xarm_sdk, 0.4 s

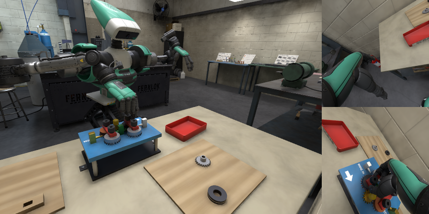R 438 -319 137, -1 0 -100, 98 18 -1, 17, tips 15 25 124, 15 70 125, 6 43 74, -10 40 65, -21 39 58. L 378 228 252, 1 0 -100, -100 0 -1, 96, tips 15 12 123, 21 -106 124, 4 -106 125, -13 -107 122, -28 -104 102. Base. Camera 828 -694 383, -51 78 -36, 83 55 3
right.set_servo_cartesian([438.4, -318.6, 136.7, -179.3, 0.0, 100.4])
right.set_gripper_position(153)
right.move_thumb(14.9, 24.5, 124.2)
right.move_index(15.4, 70.3, 125.4)
right.move_middle(6.4, 43.2, 73.7)
right.move_ring(-9.9, 40.1, 64.6)
right.move_little(-21.3, 39.1, 58.0)
left.set_servo_cartesian([378.5, 228.1, 252.2, -179.6, 0.0, -90.0])
left.set_gripper_position(850)
left.move_thumb(15.0, 12.0, 123.1)
left.move_index(21.1, -105.7, 124.2)
left.move_middle(4.0, -106.2, 125.3)
left.move_ring(-12.6, -106.9, 121.5)
left.move_little(-28.2, -104.4, 102.2)
base.move(0.0, 0.0, 0.0)

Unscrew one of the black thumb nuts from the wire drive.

right.set_servo_cartesian([439.8, -318.3, 138.3, -179.5, 0.2, 49.6])
right.set_gripper_position(152)
right.move_thumb(15.5, 24.7, 124.2)
right.move_index(15.4, 70.3, 125.1)
right.move_middle(6.3, 43.5, 73.8)
right.move_ring(-9.9, 40.0, 66.0)
right.move_little(-20.9, 39.1, 59.1)
left.set_servo_cartesian([378.7, 228.1, 252.1, -179.6, 0.0, -90.0])
